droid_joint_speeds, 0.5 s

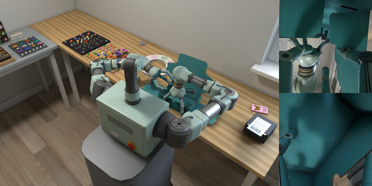R joints 84 15 -85 108 127 -116 -49, 408 -5 20, -5 1 -100, -100 1 5, 134, tips 0 -75 147, 65 38 147, -65 38 146. L joints 64 54 -71 104 -55 54 45, 472 89 103, 0 -95 -30, 76 20 -62, 62, tips 0 37 146, 35 -20 147, -35 -20 147. Torso joints 246. Base. Camera -520 -487 1032, 58 48 -66, 62 -78 -3

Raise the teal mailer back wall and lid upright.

[0.04, 0.00, 0.00, 0.02, 0.04, 0.01, 0.04, 0.07, 0.000, 0.000, 0.000, 0.000, 0.000, 0.000, 0.001, 0.000, 0.002, -0.16, 0.03, 0.10, 0.03, 0.05, 0.02, -0.38, 0.54, 0.000, 0.007, 0.001, 0.000, 0.000, 0.000, 0.000, 0.000, 0.000, 0.000, 0.000, 0.000, 0.000]
